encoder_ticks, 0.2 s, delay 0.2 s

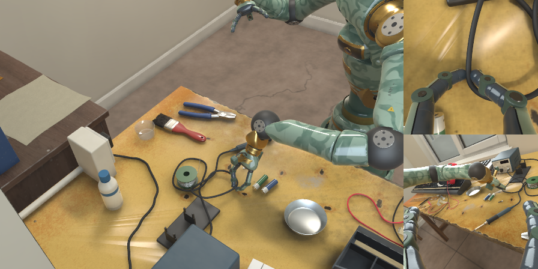R joints 24 41 -4 122 118 -66 65, 346 -85 240, 7 99 -7, 92 -9 -37, 83, tips 0 -50 96, 0 49 97. L joints 53 60 -64 106 -145 75 -10, 450 290 19, 46 27 -85, 52 -86 0, 2, tips 0 5 97, 0 -8 97. Torso joints 301. Camera 545 890 792, -3 -72 -70, -99 11 -7
2325,2509,1997,3439,3391,1294,2791,83,0,-50,96,0,49,97,2649,2734,1321,3258,395,2906,1931,2,0,5,97,0,-8,97,301

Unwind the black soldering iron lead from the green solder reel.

2324,2509,1997,3439,3391,1295,2791,83,0,-49,96,0,49,97,2646,2735,1321,3257,393,2901,1933,27,0,19,96,0,-19,96,301
